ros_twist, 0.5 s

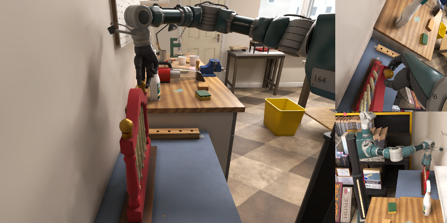R 566 -323 1093, 17 44 -88, -43 -77 -47, 37, tips 15 21 125, 24 72 126, 6 74 126, -10 42 58, -22 41 52. Base. Camera 653 389 1295, -23 -88 -41, -97 25 -1

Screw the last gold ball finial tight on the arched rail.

twist: {linear: {x: 0.006, y: 0.000, z: 0.003}, angular: {x: -0.01, y: 0.01, z: 2.16}}
gripper: {position: 0.039}
thumb: {thumb_x: 0.000, thumb_y: 0.001, thumb_z: -0.002}
index: {index_x: -0.002, index_y: 0.000, index_z: 0.000}
middle: {middle_x: 0.000, middle_y: -0.002, middle_z: -0.001}
ring: {ring_x: 0.000, ring_y: -0.002, ring_z: 0.010}
little: {little_x: 0.001, little_y: -0.003, little_z: 0.010}
cmd_vel: {linear: {x: 0.000, y: 0.000}, angular: {z: 0.000}}
